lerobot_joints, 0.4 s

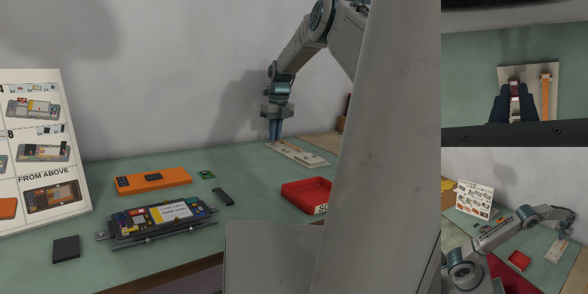R joints -2 61 6 57 -7 63 -21, 735 53 35, -1 -2 -100, 49 -87 1, 11. Torso joints 482. Base. Camera -197 232 325, 94 1 -34, 3 -100 5
{"j1.pos": -2.0, "j2.pos": 61.0, "j3.pos": 5.9, "j4.pos": 56.8, "j5.pos": -6.9, "j6.pos": 62.8, "j7.pos": -21.0, "grip.pos": 10, "t1.pos": 481.8, "forward.pos": 0.0, "left.pos": 0.0, "turn_left.pos": 0.0}

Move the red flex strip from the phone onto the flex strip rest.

{"j1.pos": -1.9, "j2.pos": 60.8, "j3.pos": 6.1, "j4.pos": 57.4, "j5.pos": -6.8, "j6.pos": 62.6, "j7.pos": -21.2, "grip.pos": 7, "t1.pos": 481.8, "forward.pos": 0.0, "left.pos": 0.0, "turn_left.pos": 0.0}
